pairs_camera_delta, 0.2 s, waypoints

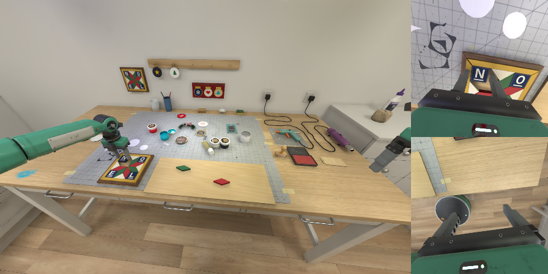R 536 85 380, 0 79 61, 100 2 -3, 110. L -441 104 733, 0 79 61, 99 6 -8, 49. Base. Camera 562, 0 -79 -61

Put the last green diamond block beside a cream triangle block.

R: position x=+0 y=+0 z=+0 | L: position x=+0 y=-2 z=-2 rotation rx=+0.1 ry=+0.0 rz=+0.0 grip=+7 | base forward=+0 left=+0 turn_left=+0.0
